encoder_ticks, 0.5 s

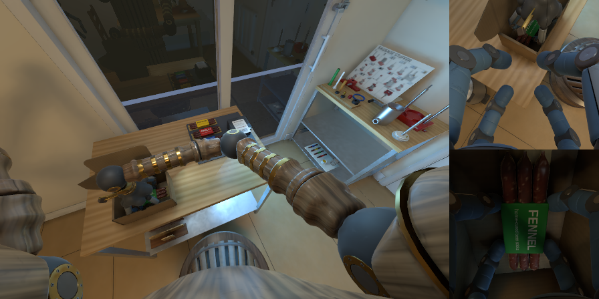R joints -16 63 -88 94 55 -94 138, 404 324 26, 13 3 -99, 86 -51 10, 77, tips 0 -48 178, 49 1 178, 2 48 178, -48 -1 178. L joints 27 111 100 132 -115 -111 -66, 246 526 311, 50 -50 -71, -15 -85 50, 50, tips 0 35 179, 35 0 179, 0 -35 179, -34 0 178. Torso joints 322. Base. Camera 108 -5 757, 58 -8 -81, -13 -99 0
1871,2768,1050,3114,2677,978,3616,77,0,-48,178,49,1,178,2,48,178,-48,-1,178,2350,3314,3182,3555,736,781,1301,50,0,35,179,35,0,179,0,-35,179,-34,0,178,322,0,0,2048

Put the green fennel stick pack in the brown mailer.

1870,2768,1051,3115,2676,978,3617,80,0,-50,178,50,1,178,2,49,178,-49,-1,178,2350,3314,3182,3555,737,781,1302,50,0,35,179,35,0,178,0,-35,178,-35,0,178,322,0,0,2048
